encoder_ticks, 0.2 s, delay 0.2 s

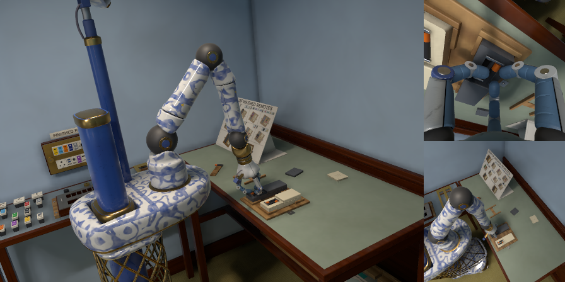R joints 12 34 -6 141 -42 -7 -57, 379 -92 38, 19 -3 -98, 12 99 0, 19, tips 0 -17 132, 15 9 132, -15 9 132. Torso joints 584. Base. Camera -424 -1153 760, 48 81 -34, 83 -55 -13
2182,2435,1981,3648,1566,1967,1401,19,0,-17,132,15,9,132,-15,9,132,584,0,0,2048

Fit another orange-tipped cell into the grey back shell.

2245,2418,2047,3638,1542,2023,1412,19,0,-17,133,16,8,133,-15,9,133,584,0,0,2048
